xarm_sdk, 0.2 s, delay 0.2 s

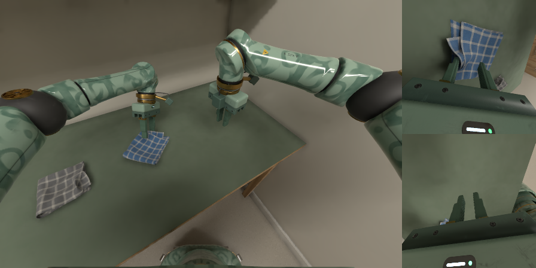R 531 -75 924, -1 1 -100, -78 -63 0, 20. L 541 210 843, -51 8 -86, -83 21 52, 42. Base. Head 0 50. Camera 195 0 1252, 64 0 -77, 0 -100 0
right.set_servo_cartesian([531.2, -75.0, 924.4, 179.9, 0.7, -51.0])
right.set_gripper_position(154)
left.set_servo_cartesian([541.4, 210.1, 842.6, 149.0, -2.5, -102.6])
left.set_gripper_position(322)
base.move(0.0, 0.0, 0.0)
head.move(0.0, 50.1)

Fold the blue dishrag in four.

right.set_servo_cartesian([531.3, -75.1, 924.3, 179.9, 0.7, -51.0])
left.set_servo_cartesian([552.3, 207.4, 843.1, 149.9, -1.8, -101.7])
left.set_gripper_position(384)
base.move(-0.2, 0.0, 0.0)
